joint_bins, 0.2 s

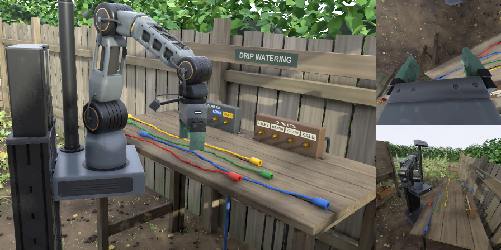R joints 55 3 113 0 63 -55, 275 -303 199, 0 0 -100, 0 100 0, 94. Torso joints 451. Base. Camera 19 -1203 484, 25 93 -25, 97 -25 4

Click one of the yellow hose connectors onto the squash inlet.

128 128 128 128 128 128 255 128 143 129 153
